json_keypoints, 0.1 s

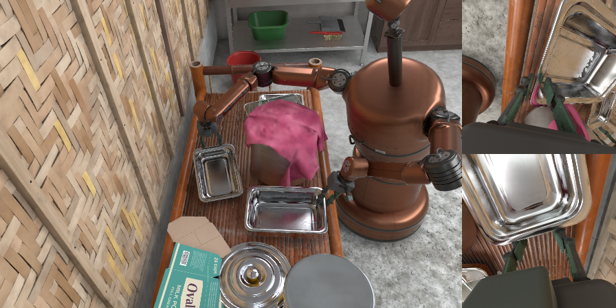R 688 -625 89, -10 -4 -99, 81 -59 -6, 66. L 565 7 96, 18 -32 -93, 66 -66 36, 30. Camera 1479 614 1468, -42 -57 -70, -75 65 -8
{"right": {"points": [699.8, -620.3, 208.7, 653.3, -600.0, 91.8, 722.3, -650.4, 87.0]}, "left": {"points": [543.2, 45.7, 207.5, 581.4, -9.4, 105.0, 548.6, 23.5, 87.2]}}

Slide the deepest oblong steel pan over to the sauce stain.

{"right": {"points": [699.1, -623.0, 221.3, 660.5, -595.1, 103.6, 718.5, -653.9, 99.7]}, "left": {"points": [540.3, 50.1, 226.0, 578.4, -4.9, 123.4, 546.1, 27.7, 105.7]}}
